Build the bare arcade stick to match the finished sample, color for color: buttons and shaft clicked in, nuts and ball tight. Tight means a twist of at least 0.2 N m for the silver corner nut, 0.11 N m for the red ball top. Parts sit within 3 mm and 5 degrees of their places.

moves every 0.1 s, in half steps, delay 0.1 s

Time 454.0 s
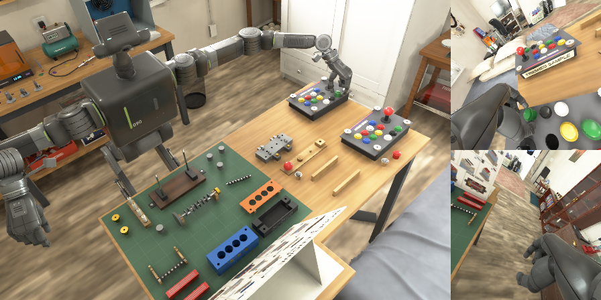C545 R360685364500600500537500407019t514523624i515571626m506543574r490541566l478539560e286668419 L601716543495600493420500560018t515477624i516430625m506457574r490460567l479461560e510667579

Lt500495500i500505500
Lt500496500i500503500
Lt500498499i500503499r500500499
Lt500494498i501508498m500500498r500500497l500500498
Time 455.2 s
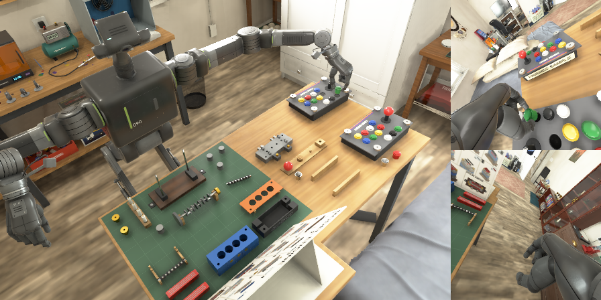C545 R360685364500600500537500407019t514523624i515571626m506543574r490541566l478539560e286668419 L601711543499600500420499560012t515472624i515434625m506456567r490460560l479460554e509666581

L494496491525500481500
L496496495
L498498499504500498500r499498499l500499499
hold
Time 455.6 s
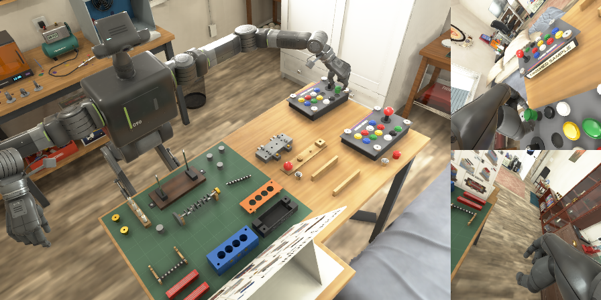C545 R360685364500600500537500407019t514523624i515571626m506543574r490541566l478539560e286668419 L600710542512598516420500560012t515472624i515434625m506455564r490459558l479459552e507666584

hold
L499508497501500498500
L499516494502500497500
L498520496
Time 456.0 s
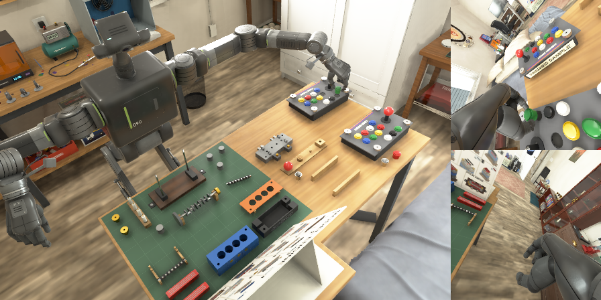C545 R360685364500600500537500407019t514523624i515571626m506543574r490541566l478539560e286668419 L600711542512598517420500560012t515472624i515434625m506455564r490458557l478459552e507666584

L499516497
L498514499
L501512498
L500510500
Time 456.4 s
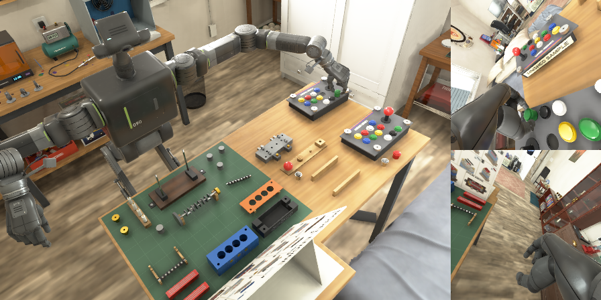C545 R360685364500600500537500407019t514523624i515571626m506543574r490541566l478539560e286668419 L600715542513598517420500560012t515472624i515434625m506455564r490458557l478459552e506666584

L498510499
hold
hold
hold
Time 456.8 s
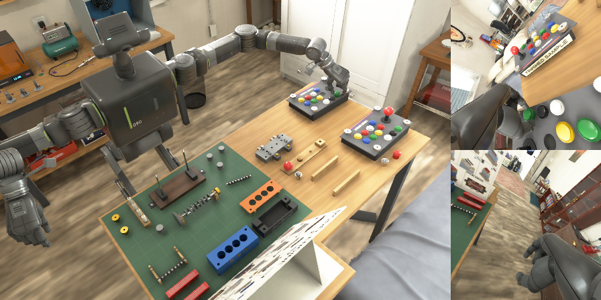C545 R360685364500600500537500407019t514523624i515571626m506543574r490541566l478539560e286668419 L600717542513598517420500560012t515472624i515434625m506455564r490458557l478459552e506666584

L500498500t500495499i500505499
Lt500498500i500502500
Lt500501500i500499500
Lt500501500
